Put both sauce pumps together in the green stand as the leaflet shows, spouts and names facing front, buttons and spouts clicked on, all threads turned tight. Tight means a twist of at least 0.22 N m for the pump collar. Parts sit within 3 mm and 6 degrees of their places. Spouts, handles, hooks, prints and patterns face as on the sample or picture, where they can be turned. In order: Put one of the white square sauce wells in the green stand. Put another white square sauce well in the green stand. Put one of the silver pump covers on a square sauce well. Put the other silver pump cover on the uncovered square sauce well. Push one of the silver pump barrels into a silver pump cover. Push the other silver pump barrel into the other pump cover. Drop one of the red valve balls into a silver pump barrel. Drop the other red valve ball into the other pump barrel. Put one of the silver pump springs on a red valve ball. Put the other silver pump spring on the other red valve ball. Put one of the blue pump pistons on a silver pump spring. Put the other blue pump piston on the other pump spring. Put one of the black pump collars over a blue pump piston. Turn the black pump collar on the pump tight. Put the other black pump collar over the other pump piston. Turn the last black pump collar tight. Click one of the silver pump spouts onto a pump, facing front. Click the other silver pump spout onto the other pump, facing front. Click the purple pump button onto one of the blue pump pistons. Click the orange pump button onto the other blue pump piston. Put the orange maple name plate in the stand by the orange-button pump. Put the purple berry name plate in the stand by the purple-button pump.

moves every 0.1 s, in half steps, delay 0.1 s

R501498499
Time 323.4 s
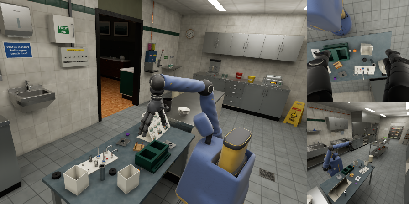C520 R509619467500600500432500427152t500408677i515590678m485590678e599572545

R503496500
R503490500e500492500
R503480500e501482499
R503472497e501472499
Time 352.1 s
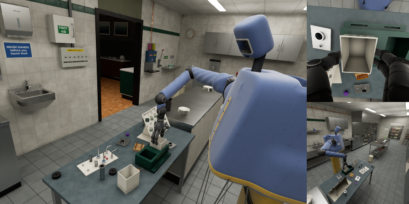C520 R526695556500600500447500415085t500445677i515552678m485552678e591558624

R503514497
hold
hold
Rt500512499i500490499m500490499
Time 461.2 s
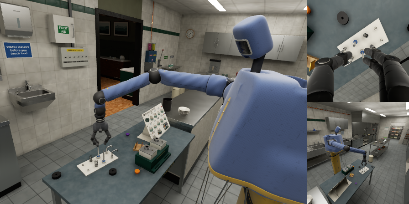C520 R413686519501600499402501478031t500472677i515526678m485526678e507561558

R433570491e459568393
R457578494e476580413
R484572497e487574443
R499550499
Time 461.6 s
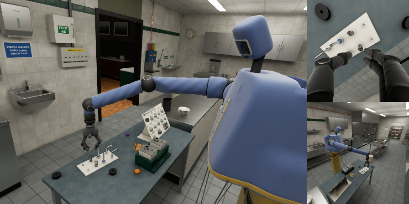C520 R398700517501600499402501478031t500472677i515526678m485526678e498573538

R504524501
R504506498
hold
hold
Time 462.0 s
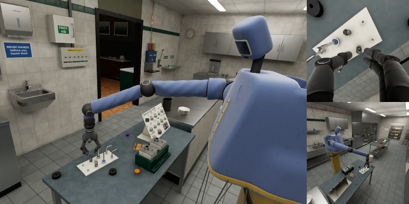C520 R397707517500600500402500478031t500472677i515526678m485526678e498578535

hold
hold
hold
R504498498
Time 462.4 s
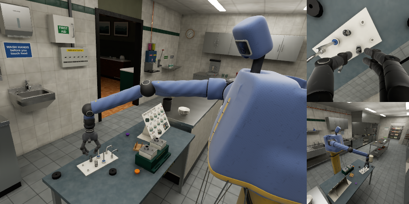C520 R397707517500600500402500478031t500472677i515526678m485526678e498578535

hold
hold
hold
R504512496
R504528496
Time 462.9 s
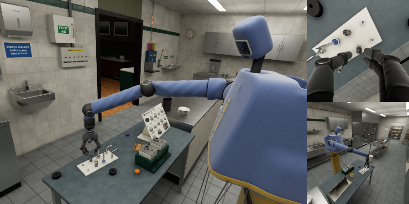C520 R397707517500600500402500478031t500472677i515526678m485526678e498578535

R504538496
R503534497
R504526498
R504518498
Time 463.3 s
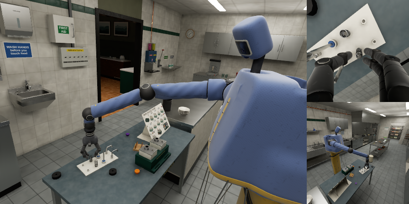C520 R397715517500600500402500478031t500472677i515526678m485526678e497584532

hold
hold
R501496499
hold
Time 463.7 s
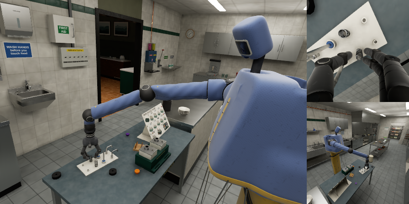C520 R397717517500600500402500478031t500472677i515526678m485526678e498586531

hold
Rt500505500i500496500m500496500
Rm500495500
Rt500505500i500495500
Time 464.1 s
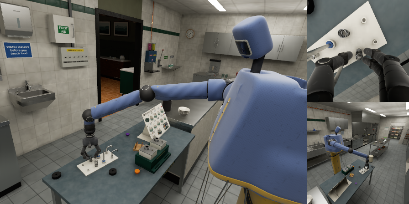C520 R397717517500600500402500478027t500475677i515524678m485524678e497586530

Rt500505500i500495500m500495500
Rt500505500i500495500m500495500
Rt500505500i500495500m500495500
Rt500505500i500495500m500495500
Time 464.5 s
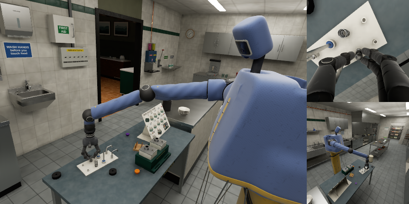C520 R397717517500600500402500478015t500481677i515519678m485518678e498586530

Rt500500499i500495500m500501500
Rt500501499i500499500m500499499
Rt500507497i500497498m500495498
Rt500512496i500495497m500491497
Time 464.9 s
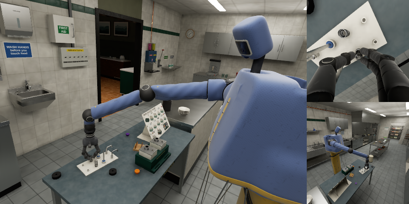C520 R397717517500600500402500478012t500482677i515516678m485518678e498586530

Ri500494497m500491497
Ri500494498m500491497
Rm500490497
hold
hold
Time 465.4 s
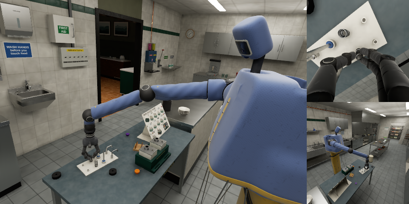C520 R397717517500600500402500478009t500484676i515515677m485517678e498586530

R503482497
R503466497
R504450498
R511440499
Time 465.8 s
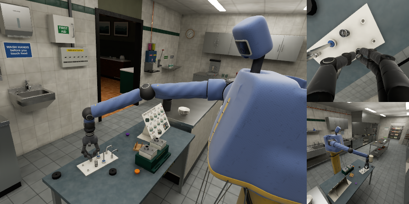C520 R397713517500600500402500478009t500484676i515515677m485517678e498583532

R520420505e508448539
R536408508t500510496i500493498e516434560
R555408517t500511496m500489496
R576420523t500512495i500492497m500488495
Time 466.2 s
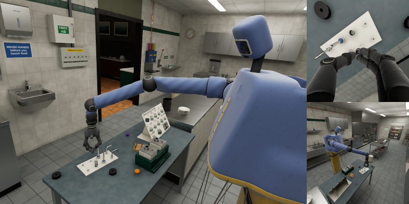C520 R402696518499600500402499478009t500484676i515515677m485517678e500571544

R591438528t500513494i500491496m500487495
R599450530
R602456530e559470590
R603458529t500513495e560468586
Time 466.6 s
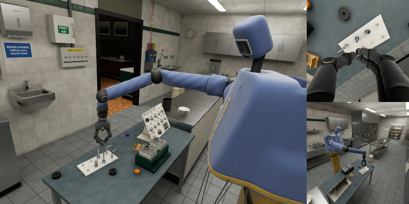C520 R421684525499600500402499478008t500485676i515514677m485517678e512561567

R605462530e565474583
R606466531e566476576
R608470533e564452566
R608472533e567452563
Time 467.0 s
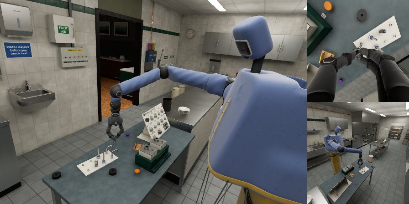C520 R442676531499600500402499478009t500484676i515514677m485517678e527554585

R608480533e573476566
R609484534e577488564
R609490534e580494564
R612494534e584504562
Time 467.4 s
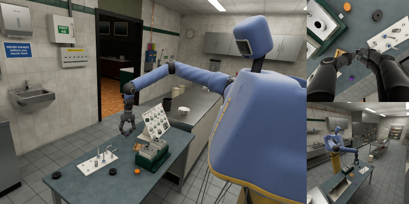C520 R465672539499600500402499478009t500485676i515514677m485517678e542546599

R608496533e584502557
R612508531e586508554
R606506531e591508552
R608510533e593512549
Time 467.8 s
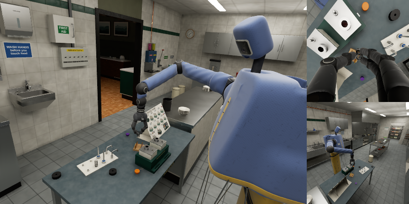C520 R488673546499600500402499478009t500485676i515514677m485517678e561546611

R608514533t500512495i500493497m500488495e590514543
R606514531t500510496i500494498m500489496e593514540
R602514530t500509497i500495499m500490497e594516536
R596516528e592520532
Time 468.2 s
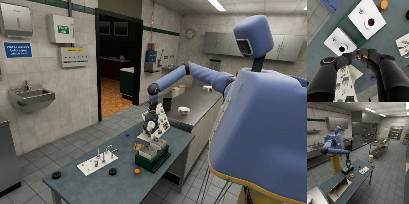C520 R510676553499600500402499478009t500484676i515515677m485517678e580548621

R573508520i500494498m500489496e573512523
R549506512t500510496
R523502504
R507498498
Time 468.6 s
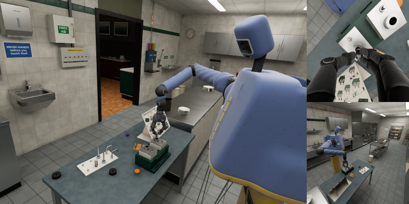C520 R524678558499600500402499478009t500484676i515515678m485517678e595550625

hold
hold
R504502493514500502500
R506506487527500506500
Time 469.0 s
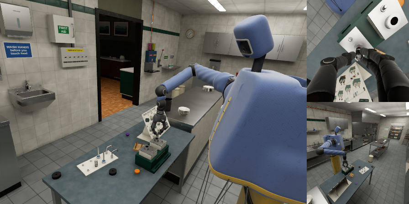C520 R524678558500600501402500479009t500484676i515515678m485517678e596551626

R505506480533498505500
R502504480530500506500t500512495i500492497m500488495
R501504487520500505500t500513494i500491496m500487494
R502504491m500487495
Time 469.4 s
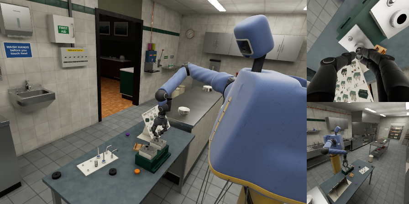C520 R524680555496598521402500478009t500484676i515514678m485516678e579550620

R504502496i500492497
R504500496
R503500494
R502502491
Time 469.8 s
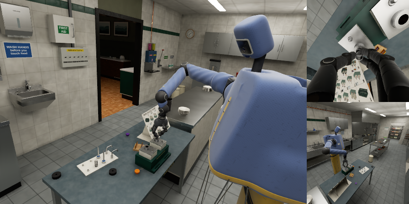C520 R525681555495597523402500478008t500484676i515514677m485516678e575551619

hold
R503504494
R501504499491500498500
R500504506484500497500e559504524
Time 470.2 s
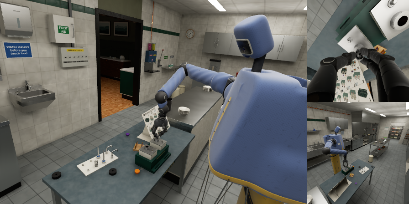C520 R525681554495597523402500478008t500485676i515514677m485517678e575551619

R501504511479500497500
R502504513476500494500
R501506514476500494500
R499508513477500496500
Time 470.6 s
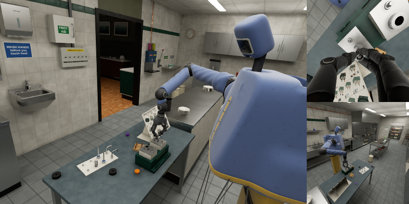C520 R524681556498600508402500478008t500485675i515515677m485517678e587551623

R500508506484500497500
hold
hold
R501496499
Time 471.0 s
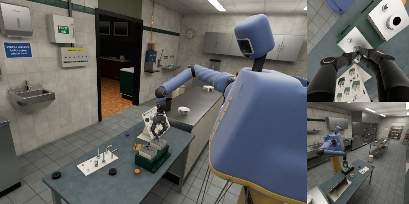C520 R524682557500600500402500478008t500486675i515514677m485517678e595553625

R504486498
R504482498
R503482497
R501488496
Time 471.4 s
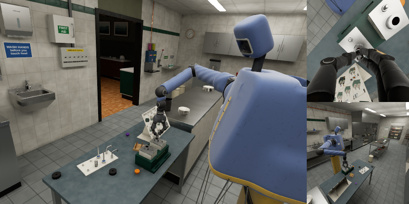C520 R524680558500600499402500478008t500485676i515514677m485517678e596552626

Rt500511496i500491496m500486494
hold
hold
hold
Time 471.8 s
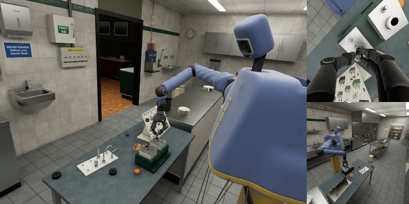C520 R524679558500600499402500478008t500484676i515514677m485516677e596552626

hold
R505498491514500502500
R505500486529500504500e430490480
R503504481534500507500e408488471
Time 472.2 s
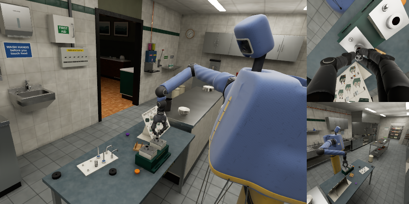C520 R524679557499600505402500478008t500484676i515514677m485516677e594551625

R502506483530500506500
R504506487519500503500
R504502493
R506502497t500513495i500493497m500487495
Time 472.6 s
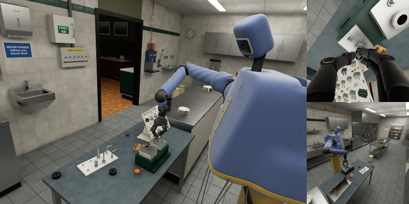C520 R524681555496597522402501478008t500484676i515514677m485516677e577550619

R504500496
R501500493
R500500492
R500502492
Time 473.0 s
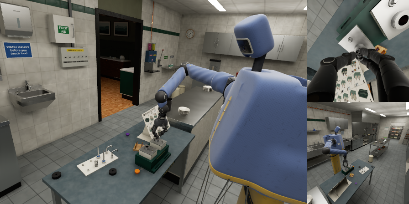C520 R525681555496597522402501478008t500485676i515514677m485516677e575550619

R503502494
R503500500493500499500
R502500504484500497500
R501500511479500497500
